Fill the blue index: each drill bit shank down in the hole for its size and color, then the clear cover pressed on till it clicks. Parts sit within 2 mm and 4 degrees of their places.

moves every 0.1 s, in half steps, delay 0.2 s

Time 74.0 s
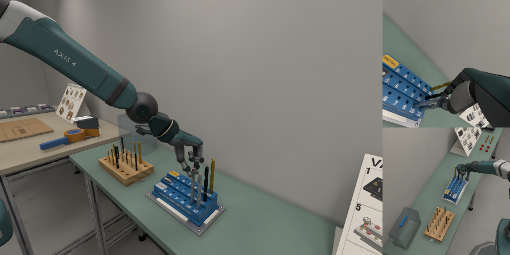C519 R504574367521596482583493556000t515535624i516555626m507545563e400476337

R498506499
R496514499
R496520499
R498522499
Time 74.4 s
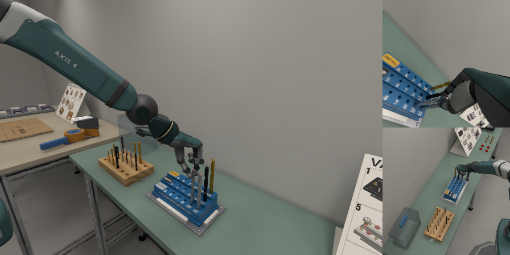C519 R504575367520596482583493556000t515535624i516555626m507545563e401476337

R498520499
R499516498
R500508500
hold
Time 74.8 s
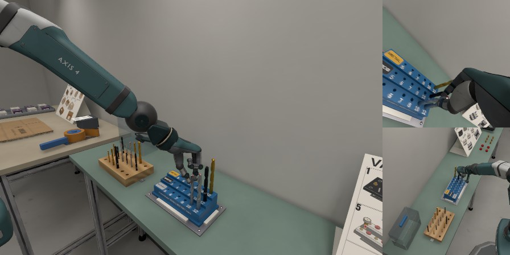C519 R503579366521596482583493555000t515535624i516555626m507545563e403477337

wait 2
R500502500t501504499i501496499
Rt500499500i500499500
Rt500498500i500502500
Rt500496500i499504500
Rt500494500i499509499m500500502
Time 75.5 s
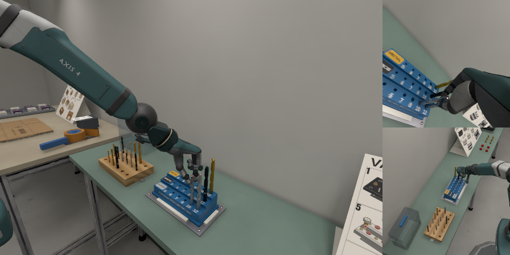C519 R503580367521596482583493556001t515534624i516556626m507545563e403477337

Rt500495500m500497504
Rt501500500i499504499m500499507
Rt500502500i500501500m500500504
R500492500i500499500m500500503
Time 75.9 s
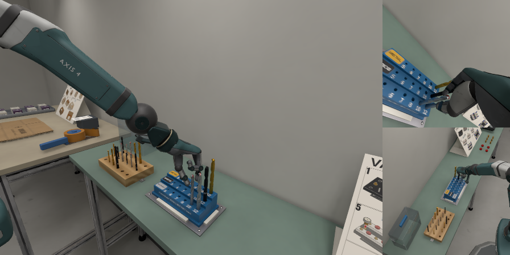C519 R503580367520596482583493556010t515528624i515563625m507543566e403477337

R500480500t500501500m500500502
R498466501
R496454501m500500502
R481450512500498500500m500500502
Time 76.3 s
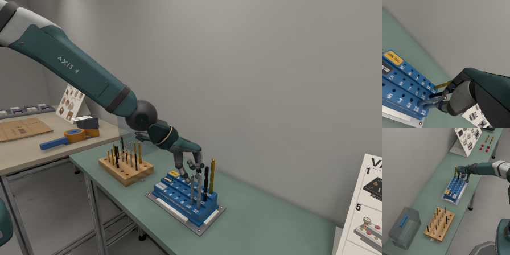C519 R503576367521596482583493556007t515531624i515563625m507543570e401476337

R456456529500492500500m500500502
R434468546500486500500m500500502
R417480558501482502500
R408492564501480502500m499501502
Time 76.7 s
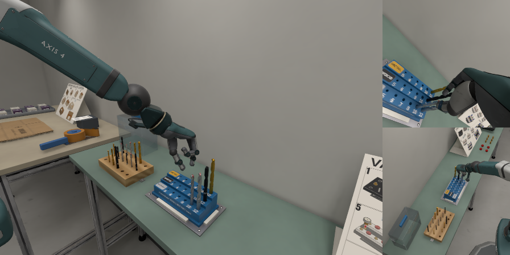C519 R497568370522596483581492559007t515531624i515563625m507543572e395473336

R405498567501478502500
R406500569501476502500
R406502569501476502500
R404504570501476502500
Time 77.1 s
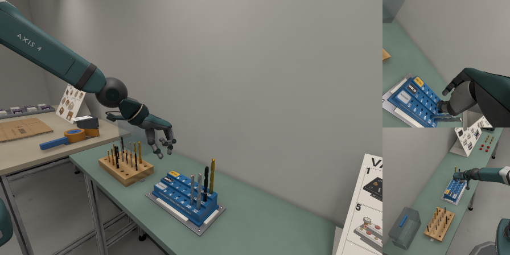C519 R479566383524596486571493570008t515531624i515563625m506544574e383470334

R402504570501474502500
R402504570501472502500
R402504570501472502500
R402504570501472502500
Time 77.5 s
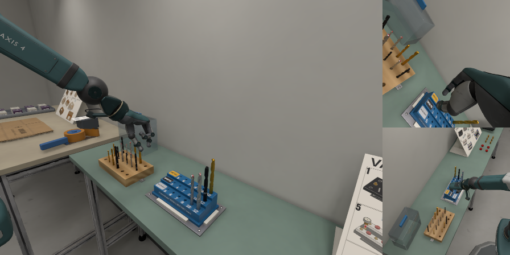C519 R460567396526596490558493581008t515531624i515563625m506544574e374469332

R402508570501470502500
R403512568501470502500
R407518567502472501500
R421526556502476501500
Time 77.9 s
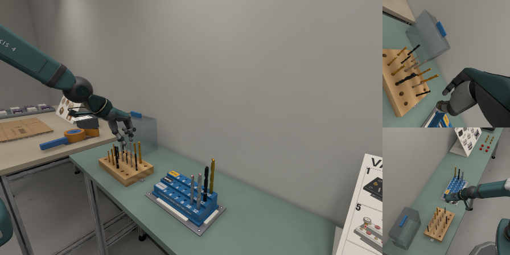C519 R440568409527596495540493591008t515531624i515563625m506544574e370469329

R440538543501482502500
R462544528501490502500
R481548514
R491542505
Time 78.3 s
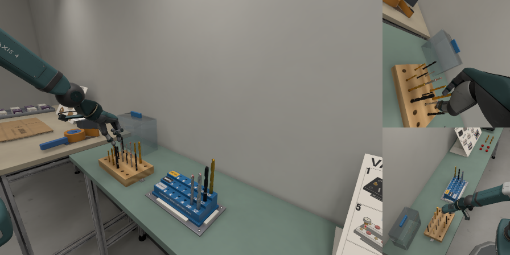C519 R427574419527596499526493596008t515531624i515563625m506544574e371469332

R497532503
R499518502
R498508501
hold
